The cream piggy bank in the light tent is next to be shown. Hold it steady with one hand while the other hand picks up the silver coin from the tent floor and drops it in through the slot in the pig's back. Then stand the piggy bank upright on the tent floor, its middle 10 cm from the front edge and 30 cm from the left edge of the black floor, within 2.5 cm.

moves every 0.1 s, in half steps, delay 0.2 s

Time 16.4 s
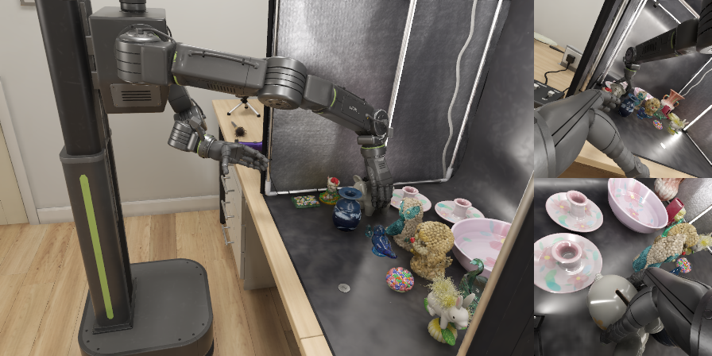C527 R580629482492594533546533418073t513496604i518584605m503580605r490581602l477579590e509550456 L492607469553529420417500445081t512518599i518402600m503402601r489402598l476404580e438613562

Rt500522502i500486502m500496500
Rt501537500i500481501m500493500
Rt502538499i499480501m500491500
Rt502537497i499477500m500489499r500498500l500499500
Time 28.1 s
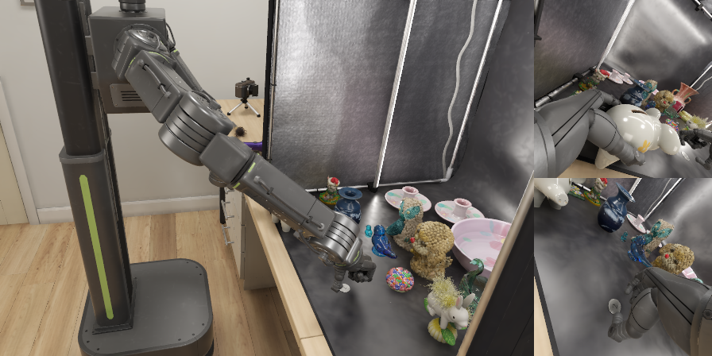C527 R548642404500600500572500569020t513516590i514562591m505537562r491534556l482533550e473557399 L518629464553529420417500445073t512505604i518419605m503419606r489422602l477419589e453603555

Lt501478502i500516501m500507500
L498498501t501468501i499519501m500510500
Li499519500
Lt501464500i499525498m500515498r500505500l500505501
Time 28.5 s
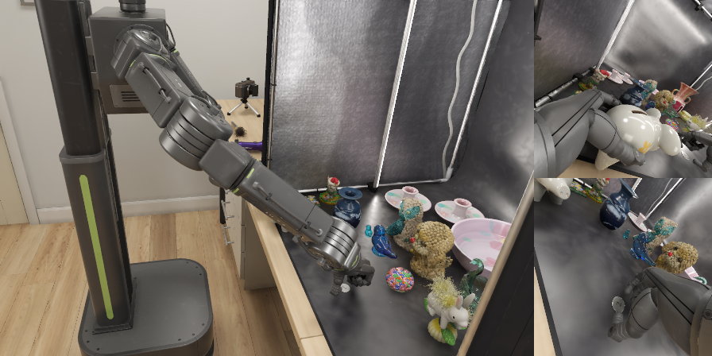C527 R548643404500600500572500569020t513516590i514562591m505537562r491534556l482533550e473558400 L518629463553529420417500445071t513504604i518420605m503420606r489423602l477422591e453604555

Lr500507500l500506501
R498496501 Lt501465500
Lt501463500m501513499l500503501
hold
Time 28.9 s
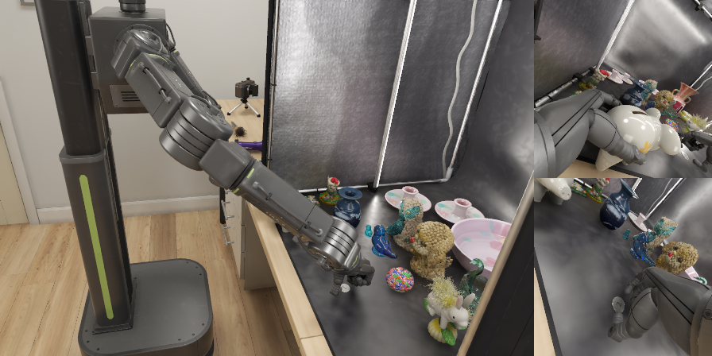C527 R548643404500600500572500570020t513516590i514562591m505537562r491534556l482533550e473558400 L518629463553529420417500445070t513505605i518422605m503422605r489428602l477427591e453604554

hold
R498500501
R498504501 Lt500463500m501511499r500503500l500501500
R499510503
R499508503
R499506503
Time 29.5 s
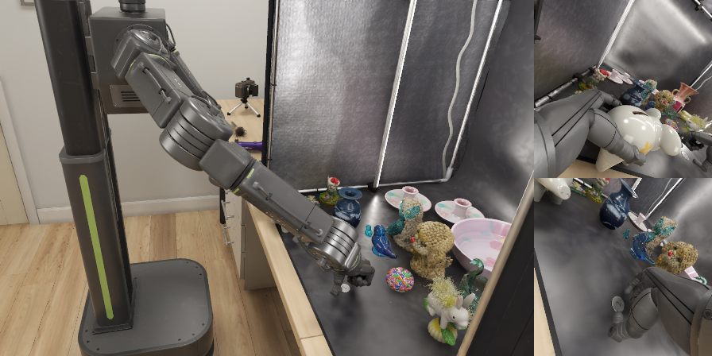C527 R548643403500600500572500569020t513516590i514562591m505537562r491534556l482533550e473559400 L518629463553529420417500445070t513505605i518422605m503422605r489428602l477427592e453604554

hold
hold
Ri499501501
Rt501503500i500498501
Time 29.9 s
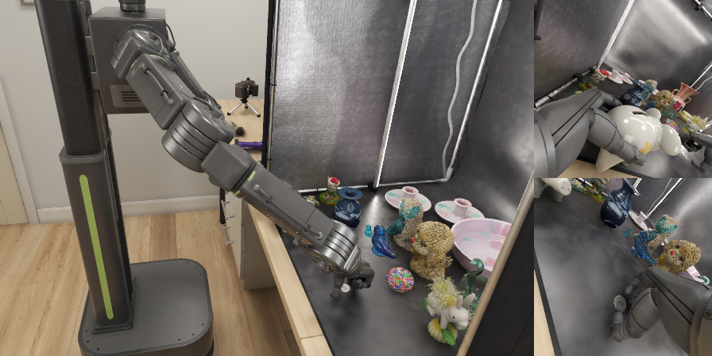C527 R548645404500600500572500570020t513516590i514562591m505537562r491534556l482533550e474560400 L518629463553529420417500445070t513505605i518422605m503422605r489428602l477427592e453604554

Rt500505500i500496501
hold
Rt500503500i500496500 Lt499464500r501503500
Rt501502500i501496500
Ri501496500
Rt500502501i500496501
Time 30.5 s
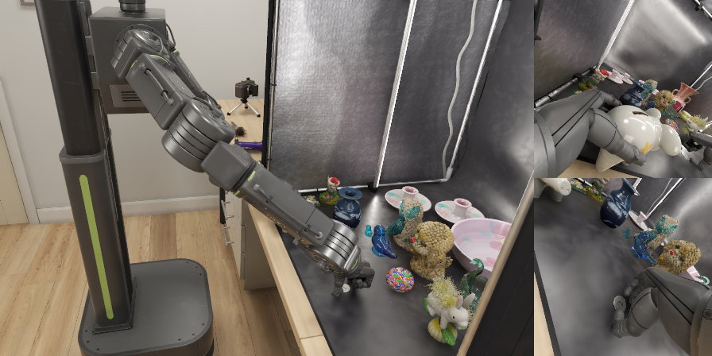C527 R548645404500600500572500569013t514521590i514558591m505536562r491534556l482533550e474560400 L518629463553529420417500445070t513505605i518422605m503422605r489428602l477427592e453604554

Rt500503500i500496501
Rt500499500i499500500
Rt500502499i500498499m501500498r500500498l500500499
Rm501500497l501500498
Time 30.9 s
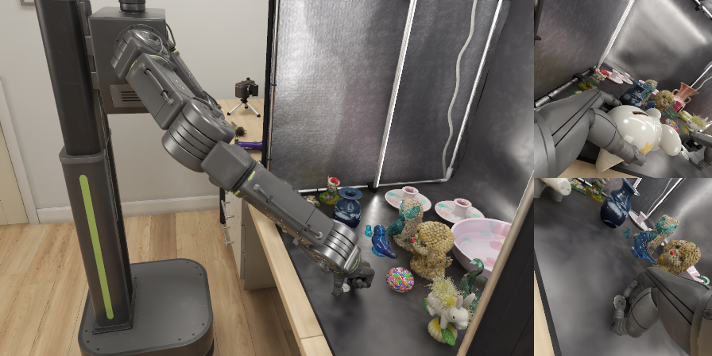C527 R548644404500600500572500570010t514522591i514555592m505536562r491534556l482533550e474560400 L518629463553529420417500445070t513505605i518422605m503422605r490428602l477427592e453604554

Rt500503499i500497499r500500497
Rm500500497l501500498
Rm500500497r500500498l500500498
Rr500500498
